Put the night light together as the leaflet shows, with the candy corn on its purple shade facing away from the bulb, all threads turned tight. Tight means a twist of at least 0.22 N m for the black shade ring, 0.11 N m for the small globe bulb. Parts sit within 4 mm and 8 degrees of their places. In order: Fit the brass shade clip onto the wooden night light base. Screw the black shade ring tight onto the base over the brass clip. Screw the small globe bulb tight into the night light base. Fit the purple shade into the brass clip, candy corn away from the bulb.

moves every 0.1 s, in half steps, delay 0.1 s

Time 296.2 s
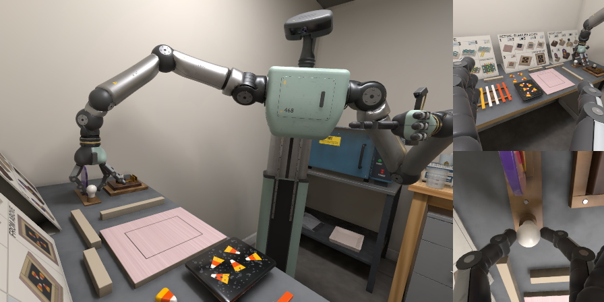C510 R390574426500600500572500569029t500475645i523602629m500522647r477600632e438454466 L598501381405507469469505595126t500576645i523426647m500426647r477426647e686545455

Rt500518494i500494505m500475490r500495504
R503494503i500494505r500495504
R503484503i500494505r500497502
R503472503t500517494i500493505r500498502
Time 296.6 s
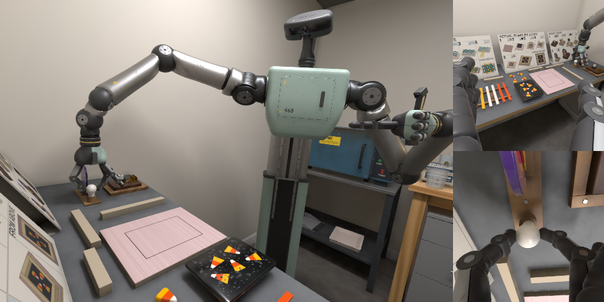C510 R390573426500600500572500569025t500477645i523595635m500520646r477592638e438453466 L597501381405507469469505595126t500576645i523426647m500426647r477426647e686545455

R503458501i500493504r500498501
R503446503i500493504r500498501
R504434505i500493504
R505432513502494499500i500493504
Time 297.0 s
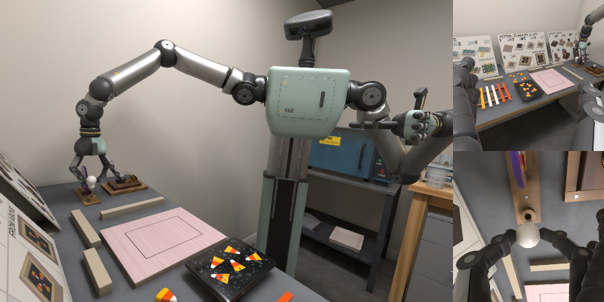C510 R390564426500600499572501569025t500477645i523587641m500520646r477586642e439448468 L598501381405507469469505595126t500576645i523426647m500426647r477426647e686545455

R508450529502460499500i500493504
R512472545500424500500
R512490557500406500500
R514498563500402500500
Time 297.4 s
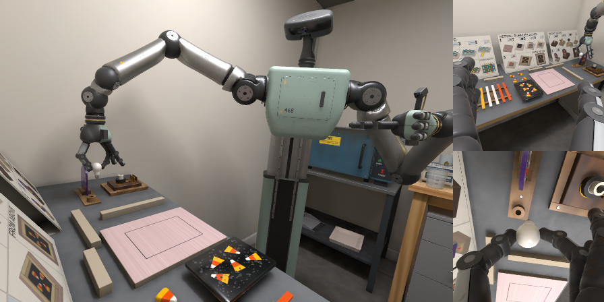C510 R391555433500600500541500591025t500477645i523580645m500520646r477584643e442439472 L598501381405507469469505595126t500576645i523426647m500426647r477426647e686545455

R515502565500400500500
R515502565498400501500
R517502566498398501500
R517500566498400501500
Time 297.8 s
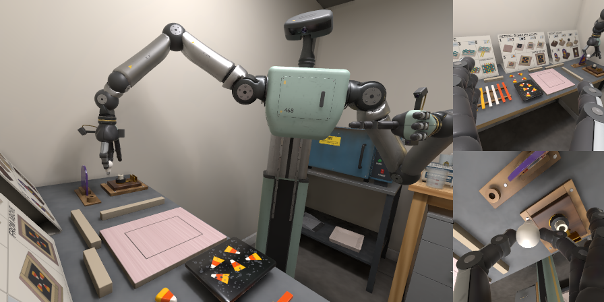C510 R394556447500600500467500594025t500477645i523579645m500520646r477584643e446431474 L597501381405507469469505595126t500576645i523426647m500426647r477426647e686545455

R515500565500402500500e516478479
R513500559500410500500
R512500545500432500500
R508500529498456501500
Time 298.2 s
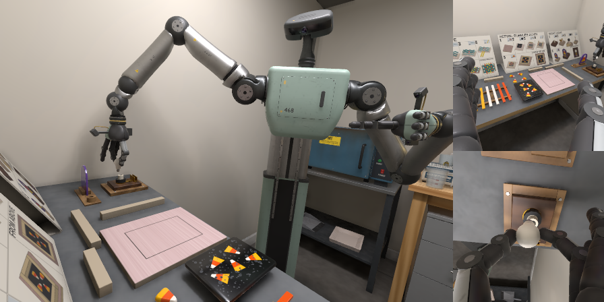C510 R397557460501600500414500551025t500477645i523579645m500520646r477584643e449426471 L598501381405507469469505595126t500576645i523426647m500426647r477426647e686545455

R505498519500472500500
R505498513500482500500
R505498507500490500500
hold
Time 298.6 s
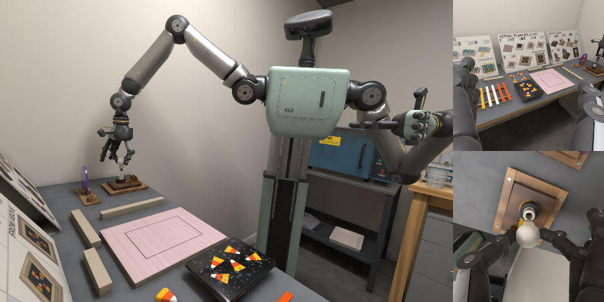C510 R398557463501600500406501533025t500477645i523579645m500520646r477584643e450425470 L597501381405507469469505595126t500576645i523426647m500426647r477426647e686545455

hold
R499508498
R498516494
R499516496
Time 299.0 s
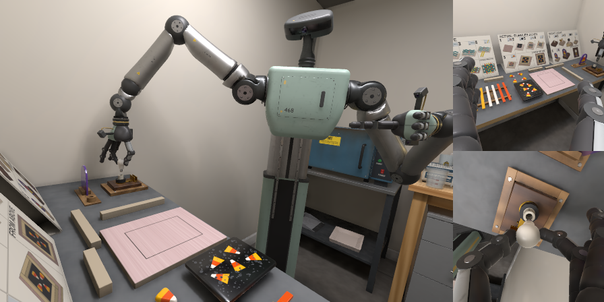C510 R397558463501600500406501533025t500477645i523579645m500520646r477584643e449426470 L598501381405507469469505595126t500576645i523426647m500426647r477426647e686545455

R502510499
R503508501
R503510501
R501510502
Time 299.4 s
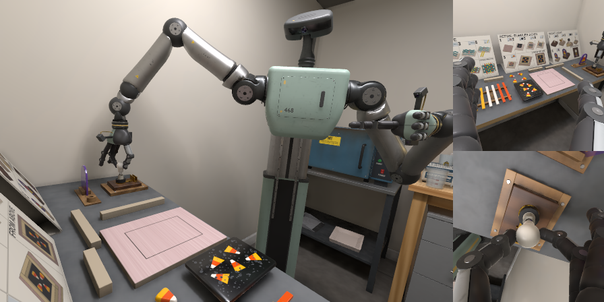C510 R397561462501600500406501533025t500477645i523579645m500520646r477584643e448428469 L597501381405507469469505595126t500576645i523426647m500426647r477426647e686545455

R501508502499506503500
R503504501501532502500
R503502501500562500500
R501502502500588500500
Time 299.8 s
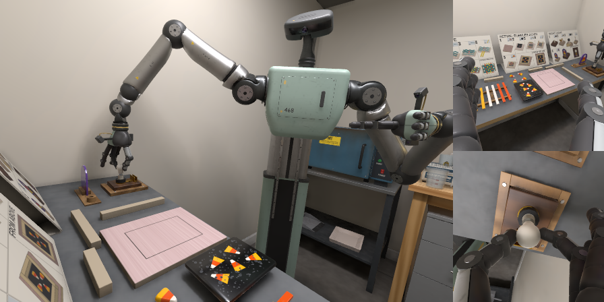C510 R397563462500600500412500548025t500477644i523579645m500520646r477584643e447429470 L598501381405507469469505595126t500576645i523426647m500426647r477426647e686545455

R501500502500604500500
R500502500500610500500
R500502500500612500500
R500500500500612500500
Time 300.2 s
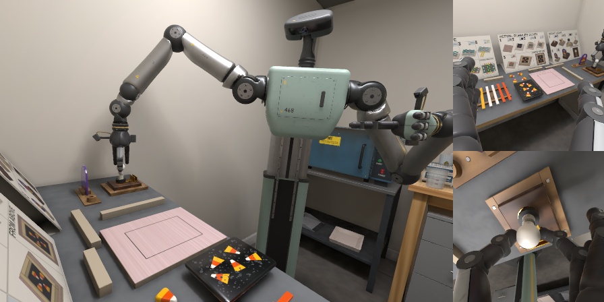C510 R397563462500600500470500595025t500477644i523579645m500520646r477584643e445431479 L598501381405506469469505595126t500576645i523426647m500426647r477426647e686545455

R500500500500612500500
R500500500500612500500
R500500500500610500500
R500500500499612498500
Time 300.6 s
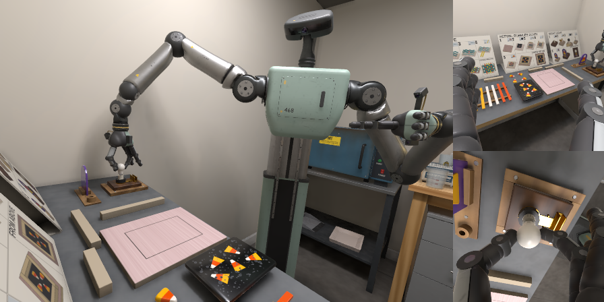C510 R397563462500600500550500587025t500478644i523579645m500521646r477584643e444433488 L598501381405507469469505595126t500576645i523426647m500426647r477426647e686545455

R500500500499612498500
R500500500500610500500
R500500500502610499500
R500500500499612498500
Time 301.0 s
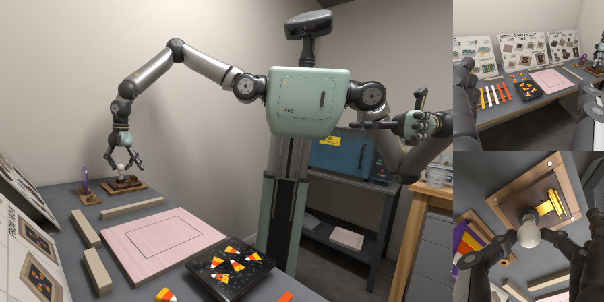C510 R397563462500600500598500522025t500478644i523579645m500521646r477584643e443437496 L598501381405507469469505595126t500576645i523426647m500426647r477426647e686545455

R500500500500612500500
R502500499500612500500
R502500499499612498500
R500500500499612498500
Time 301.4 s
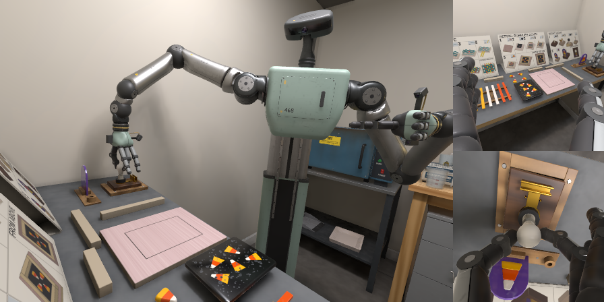C510 R397563462500600500582500443025t500478644i523579645m500521646r477584643e442442501 L598501381405507469469505595126t500576645i523426647m500426647r477426647e686545455

R500500500500612500500
R502500499500614500500
R501500497499612498500
R499500498499610498500
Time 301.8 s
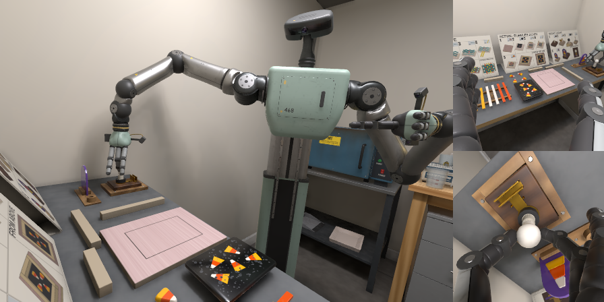C510 R397563462500600501513501401025t500478644i523579645m500521646r477584643e441447505 L598501381405507469469505595126t500576645i523426647m500426647r477426647e686545455

R499500498500612500500
R500500500500612500500
R502500499498610501500
R502500499498598501500
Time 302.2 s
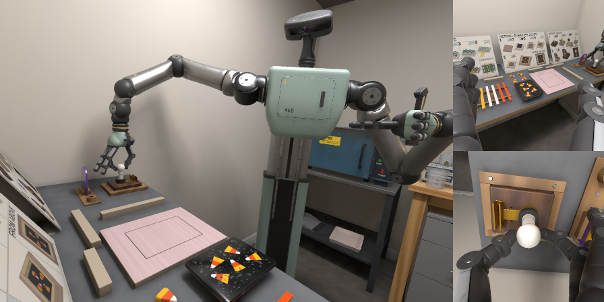C510 R397563462500600501436501423025t500478644i523579645m500521646r477584643e441451508 L598501381405507469469505595126t500576645i523426647m500426647r477426647e686545455

R500500500500580500500
R500500500500546500500
R502500499498516501500
hold
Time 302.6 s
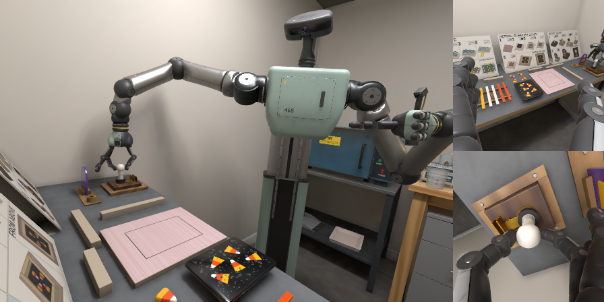C510 R397564462500600501408500461025t500478644i523579645m500521646r477584643e441453509 L598501381405507469469505595126t500576645i523426647m500426647r477426647e686545455

hold
Rt500512496m500481493r500504498
Rt500504499m500493498r500501499
Rt500499500m500500501r500499500
Rm500501500r500499501
